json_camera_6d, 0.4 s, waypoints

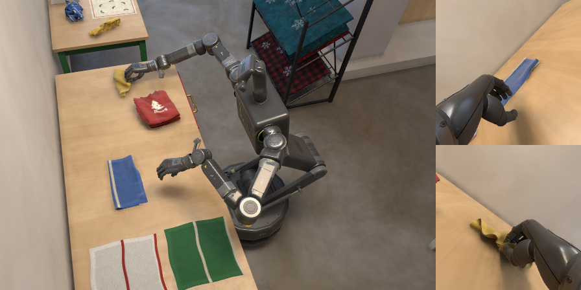R -506 -374 2265, -64 59 50, -73 -25 -64, 1, tips 16 45 120, 21 60 124, 4 62 123, -12 60 122, -28 62 110. L -229 130 1795, -31 59 75, 95 21 24, 33, tips 15 -23 125, 21 -71 125, 4 -71 125, -13 -72 122, -28 -74 109. Base. Camera 2383, 6 -62 -78
{"right": {"position": [-0.506, -0.374, 2.265], "rotation": [0.251, 0.771, -0.586, -0.728, -0.249, -0.639], "gripper": 0.001, "thumb": [0.016, 0.045, 0.120], "index": [0.021, 0.060, 0.124], "middle": [0.004, 0.062, 0.123], "ring": [-0.012, 0.060, 0.122], "little": [-0.028, 0.062, 0.110]}, "left": {"position": [-0.229, 0.130, 1.795], "rotation": [0.016, -0.784, 0.621, 0.949, 0.207, 0.237], "gripper": 0.033, "thumb": [0.015, -0.023, 0.125], "index": [0.021, -0.071, 0.125], "middle": [0.004, -0.071, 0.125], "ring": [-0.013, -0.072, 0.122], "little": [-0.028, -0.074, 0.109]}, "base": [0.000, 0.000, 0.000]}

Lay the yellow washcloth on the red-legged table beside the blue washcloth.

{"right": {"position": [-0.504, -0.375, 2.267], "rotation": [0.251, 0.771, -0.586, -0.728, -0.249, -0.639], "gripper": 0.000, "thumb": [0.020, 0.068, 0.108], "index": [0.020, 0.042, 0.117], "middle": [0.004, 0.052, 0.120], "ring": [-0.012, 0.058, 0.122], "little": [-0.028, 0.059, 0.110]}, "left": {"position": [-0.229, 0.131, 1.794], "rotation": [0.015, -0.782, 0.623, 0.948, 0.209, 0.239], "gripper": 0.033, "thumb": [0.015, -0.024, 0.125], "index": [0.021, -0.072, 0.125], "middle": [0.004, -0.070, 0.125], "ring": [-0.012, -0.071, 0.122], "little": [-0.028, -0.074, 0.109]}, "base": [0.001, 0.000, 0.000]}
